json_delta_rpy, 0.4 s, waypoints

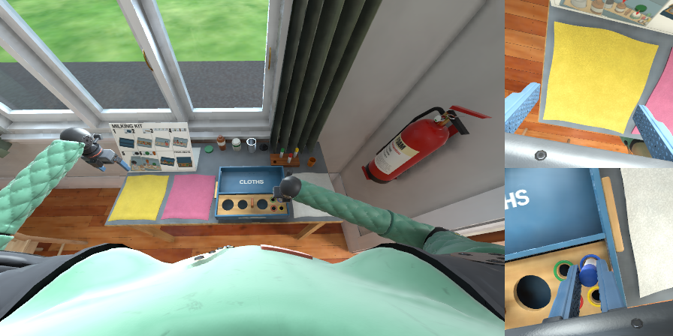R 470 -149 103, 25 0 -97, 1 -100 0, 19. L 563 665 212, 0 0 -100, 0 -100 0, 110. Base. Head 0 57. Camera 128 4 901, 54 0 -84, 0 -100 0

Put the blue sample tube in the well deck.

{"right": {"position": {"x": -0.2, "y": -0.1, "z": 0.0}, "rotation": {"roll": -0.1, "pitch": -0.4, "yaw": 0.0}, "grip": 0.27}, "left": {"position": {"x": -0.2, "y": 0.1, "z": 0.1}, "rotation": {"roll": 0.1, "pitch": 0.0, "yaw": 0.0}}, "base": {"forward": 0.0, "left": -0.1, "turn_left": 0.0}, "head": {"pan": 0.1, "tilt": 0.0}}
